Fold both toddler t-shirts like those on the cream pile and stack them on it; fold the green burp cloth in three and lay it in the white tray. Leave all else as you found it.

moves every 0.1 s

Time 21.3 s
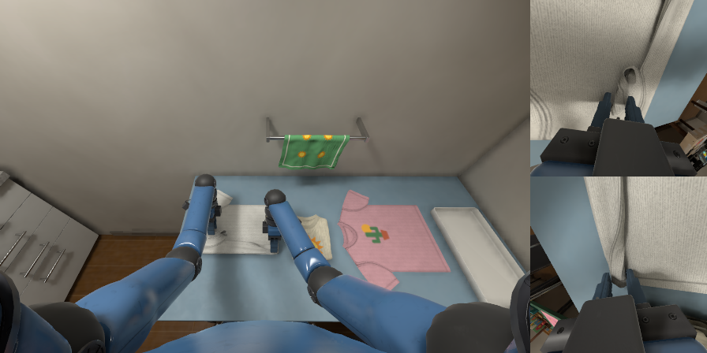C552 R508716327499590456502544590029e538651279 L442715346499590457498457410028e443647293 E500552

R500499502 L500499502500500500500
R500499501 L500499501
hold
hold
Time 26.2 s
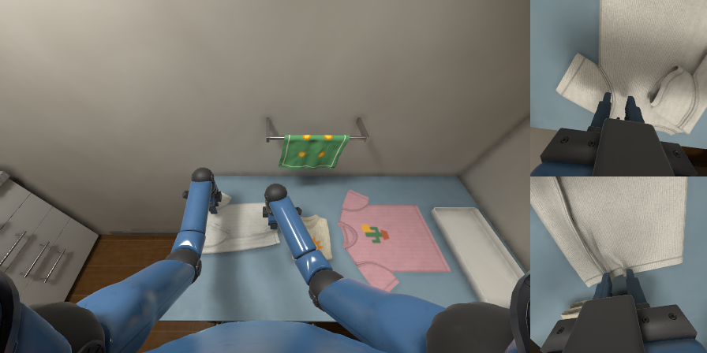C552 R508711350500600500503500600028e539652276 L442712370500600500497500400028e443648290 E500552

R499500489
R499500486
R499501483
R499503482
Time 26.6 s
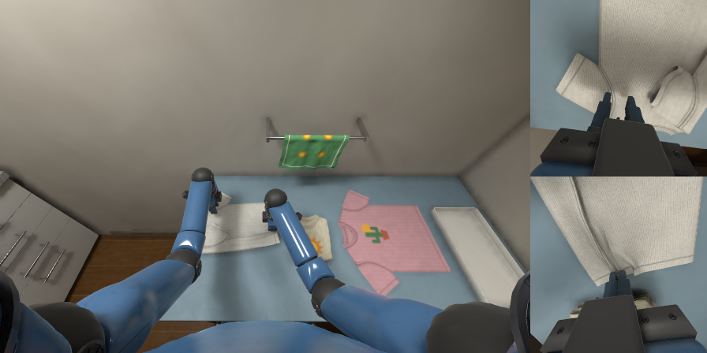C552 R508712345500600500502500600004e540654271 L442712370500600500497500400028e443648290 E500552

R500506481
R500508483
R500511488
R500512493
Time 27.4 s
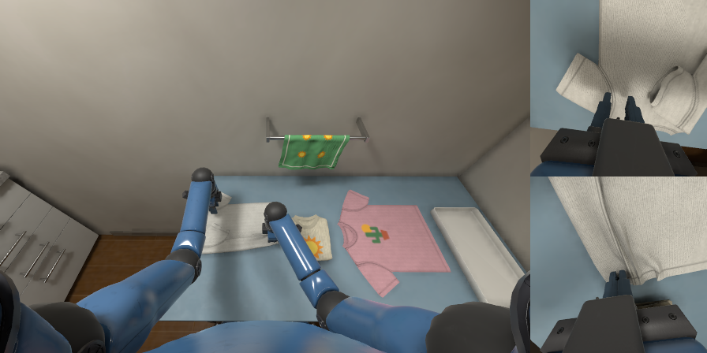C552 R508718337500600500502500600004e542656265 L442711370500600500497500400028e443648290 E500552

hold
R500500500
R500501500
R500501499
R500501496
R500501494
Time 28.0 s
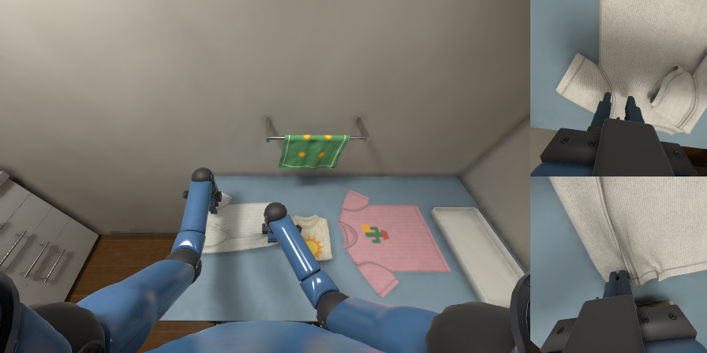C552 R508719336500600500503500600004e542656264 L442712370500600500497500400028e443648290 E500552

R500500494
R500501493
R500501491
R499501489
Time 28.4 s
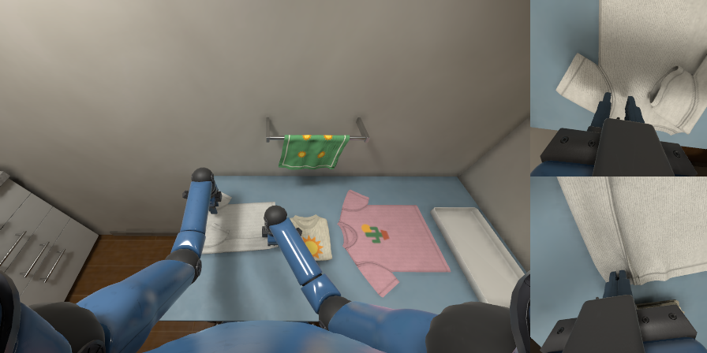C552 R507719333500600500502500600004e543657262 L442712370500600500497500400028e443648290 E500552

R499501489
R499501489
R499501489
R500501490
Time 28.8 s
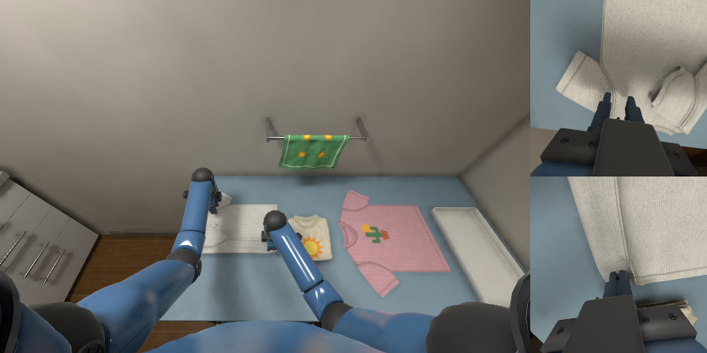C552 R507719329500600501503499600004e545658258 L442711370500600500497500400028e443648291 E500552

R500501492
R500501495
hold
hold
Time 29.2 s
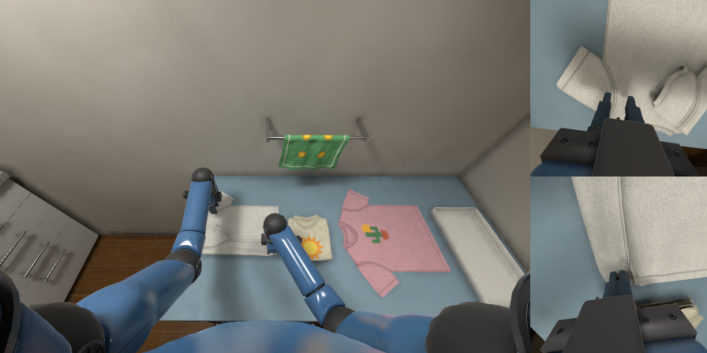C552 R507719326500600500502500600004e545658256 L442712370500600500497500400028e443648290 E500552

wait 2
R501498500499500499522 L500497500500500500497
R501495500 L500494501
R500490500500500500500 L500491503
R500486501 L500489504500499500500
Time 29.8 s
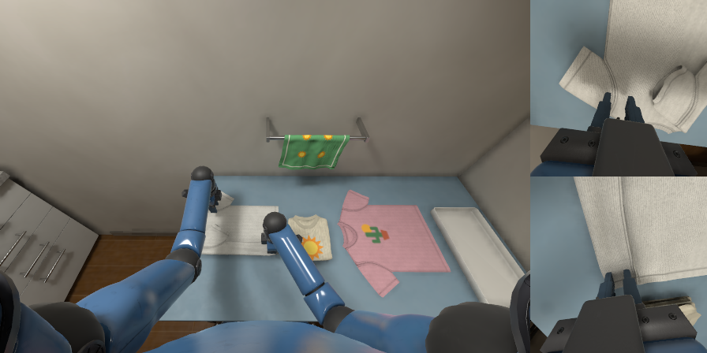C552 R507717326501600500502500600026e545658256 L442709371500600500497500400026e443648291 E500552

R500483502 L500487506
R501481505 L500485508
R501479511 L500486510
R501478518 L500487511
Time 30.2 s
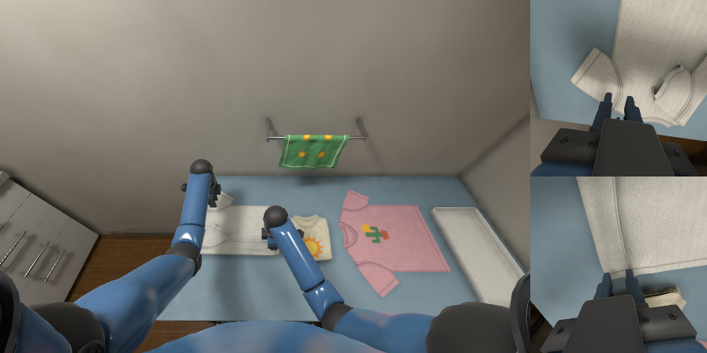C552 R507708329500600500503500600026e544658259 L442703375500600500498500400025e443646295 E500552

R502480525 L500488512
R503481530 L500489513
R503483532 L500491513
R502486532 L500492514
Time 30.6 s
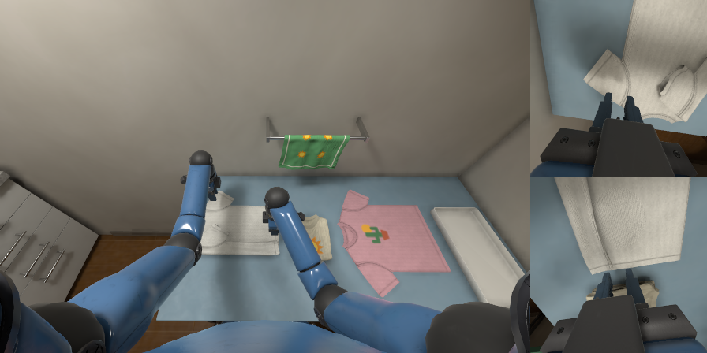C552 R509700341500600500502500600026e540655270 L443698380500600500498500400025e443642300 E500552

R502490530 L500494513
R502493529 L500495513
R502495529 L500496513
R502496529 L500497513
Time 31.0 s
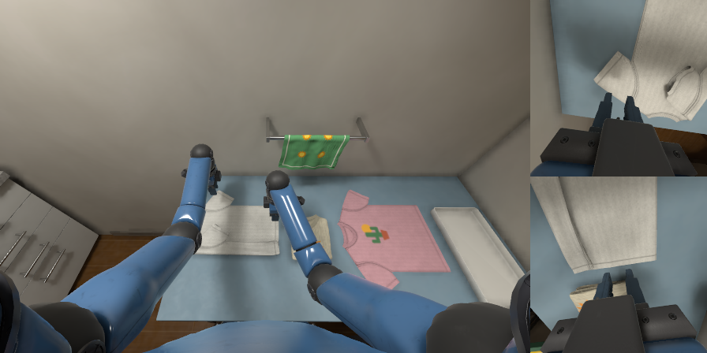C552 R510697355500600500502500600026e538650281 L443696386500600500498500400025e443637306 E500552

R502497529 L500497514
R501497529 L501497514
R501497527 L501498512
R502498522 L500499509
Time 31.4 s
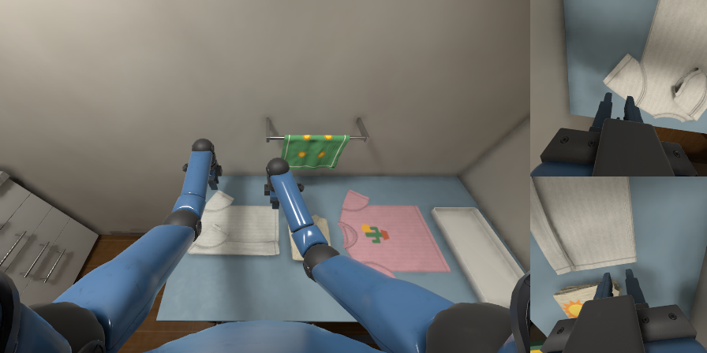C552 R510696367500600499502501600026e536644292 L443695392500600500498500400025e443631312 E500552

R501499516 L500499507
R500499510 L500499504
R500499504 L500499502
hold
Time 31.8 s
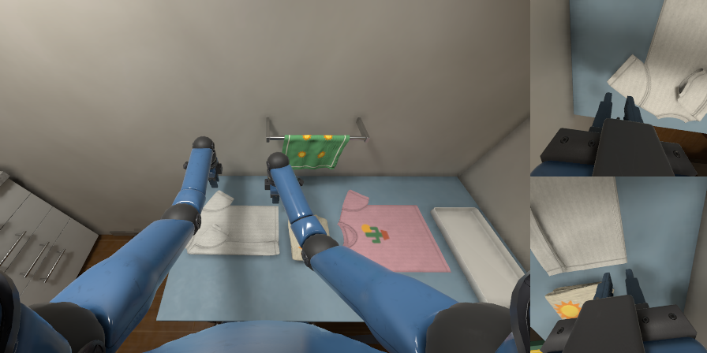C552 R511695373500600500502500600026e535641297 L443695394500600500498500400025e443629314 E500552

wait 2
R500500500
hold
L499499499
hold
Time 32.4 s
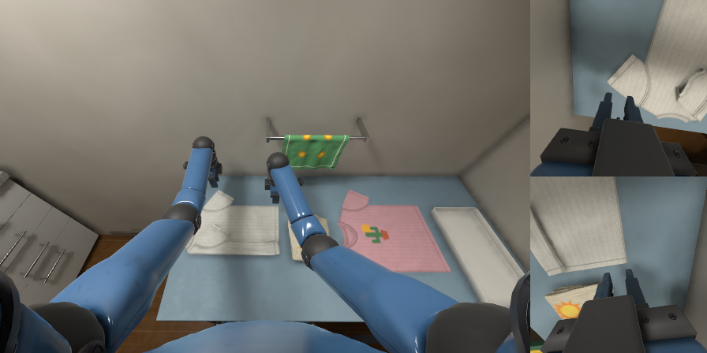C552 R511695373500600500502500600026e535641297 L443695394500600500498500400025e443629314 E500552

hold
hold
R500502500 L501502500
R500508500e500508501 L501508500e500508500
R500516500e500517500 L500516500e500517500
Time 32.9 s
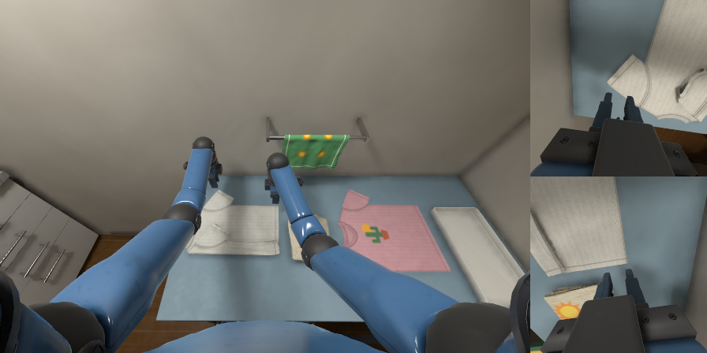C552 R511696373500600500502500600026e535641297 L443696394500600500498500400025e443629315 E500552

R500522500e500521500 L500523499e499521500
R500524500e500520500 L500525500e499519501
R500522500e500519500 L500522500e499519501
R500519500e500519500 L500518500e499519500
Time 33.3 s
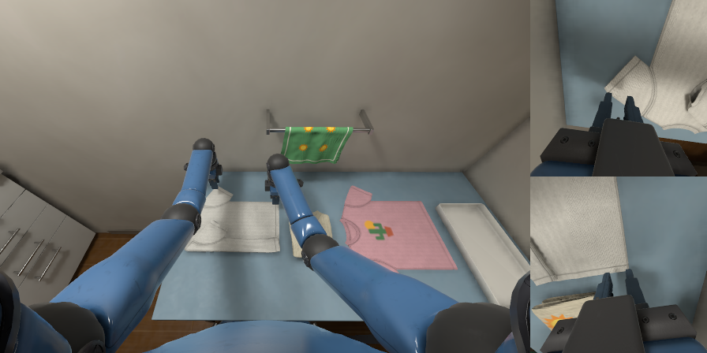C552 R511697372500600500502500600026e535641296 L443697394500600500498500400025e443629314 E500552

R500518499e500519500 L500517500e499519500
R500516499e500519500 L500516500e500520500
R500510500e500517501 L500510500e500518499
hold
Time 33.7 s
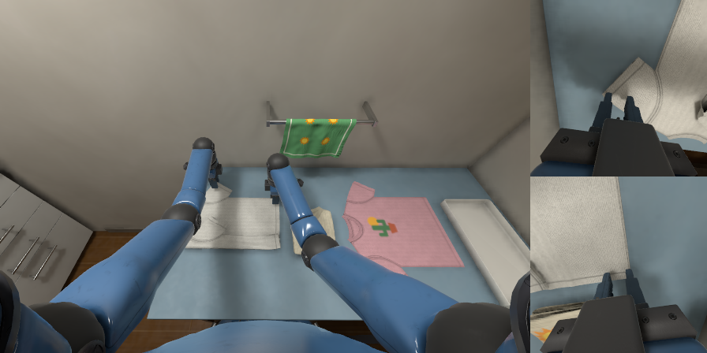C552 R511696373500600500502500600026e535641297 L443696394500600500498500400025e443629314 E500552

hold
R501499499
hold
hold
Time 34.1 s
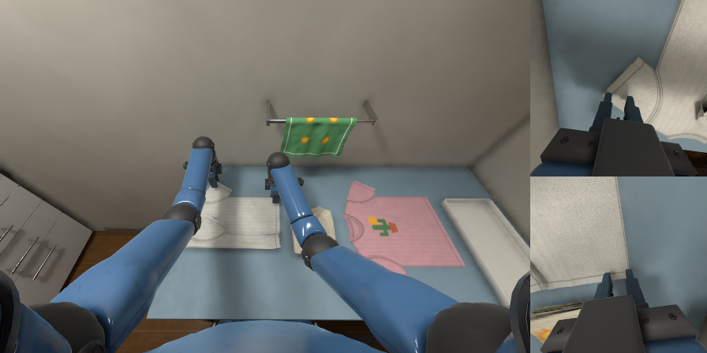C552 R511695373500600500502500600026e535641297 L443695394500600500498500400025e443629315 E500552

R500503500 L500502500
R500506500 L501506500
R500509500 L502509501
R501510500 L502511501
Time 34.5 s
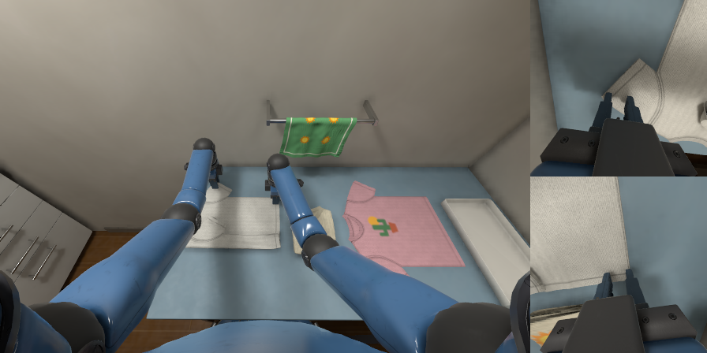C552 R511698373500600500502500600026e535641297 L443698394500600500498500400025e443629315 E500552

R501509499 L502509501
R501506500 L502506501
R500503500 L501503500
hold
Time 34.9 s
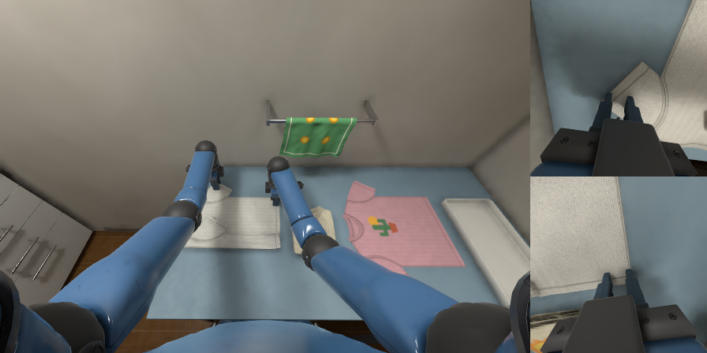C552 R511701373500600500502500600026e535641297 L444701395500600500498500400025e444627316 E500552

hold
L500501499
R500501500 L500502500
R500502500 L500502500
L500502499
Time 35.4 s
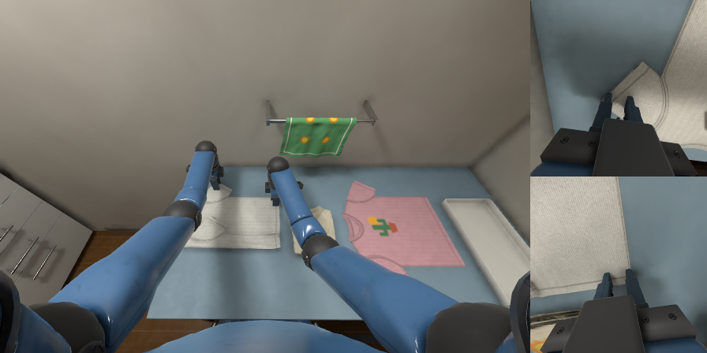C552 R511701373500600500502500600026e535641297 L444701395500600500498500400025e444627316 E500552

R500502500 L500503499
hold
hold
R500502499500500500490 L500503499499500500490
R500502497500500500490 L500503497499501500490
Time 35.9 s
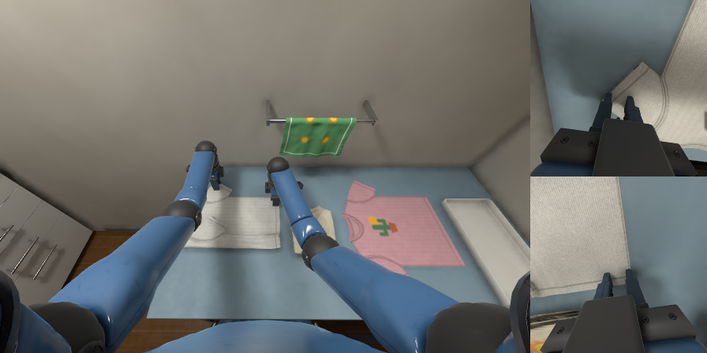C552 R511701373500600500502500600026e535641297 L444701395500600500498500400025e444627317 E500552

R500502496500500500490 L500503495500501500490
R500502496 L500503494
R500503496500500500492 L500503495
R500503496500500500492 L500503496499500500492
